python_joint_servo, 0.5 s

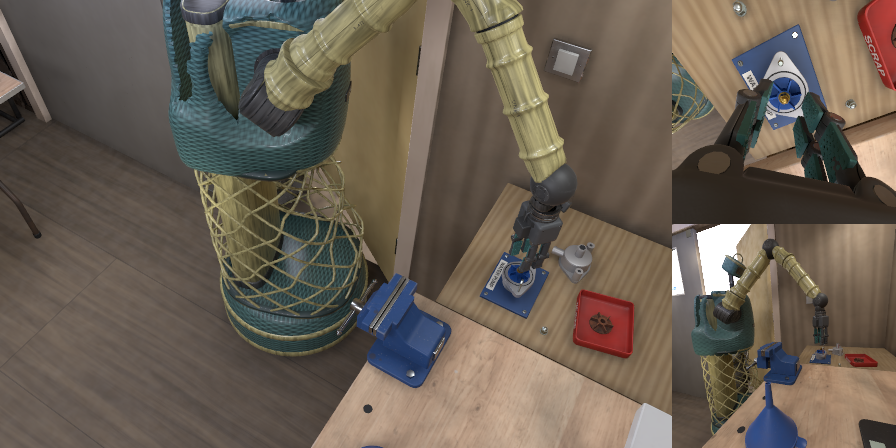R joints 142 -3 -21 109 26 -38 114, 692 -377 116, 1 0 -100, 50 -86 1, 36. Torso joints 612. Base. Camera 468 -1265 1199, -15 62 -77, 97 23 0
arm.servo_j([2.486, -0.058, -0.366, 1.905, 0.445, -0.661, 1.996])
arm.gripper.move(0.036)
torso.move(0.612)
base.move(0.000, 0.000, 0.000)

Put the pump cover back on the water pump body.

arm.servo_j([2.552, 0.095, -0.203, 1.898, 0.068, -0.561, 1.387])
